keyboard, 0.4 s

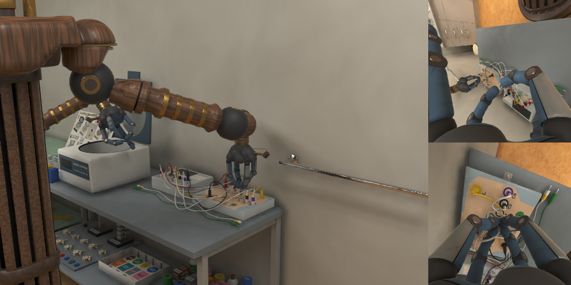R 108 645 1856, 0 100 0, -94 -1 -33, 6, tips 0 -13 178, 12 0 178, -1 12 177, -13 -1 178. L -400 478 1975, 52 71 -49, -85 50 -17, 12, tips 0 16 163, 145 0 159, 0 -16 163, -146 0 157. Base. Camera 755, 0 24 97, 100 1 0

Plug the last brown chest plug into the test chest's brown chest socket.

R> a2 f9 w2 x6
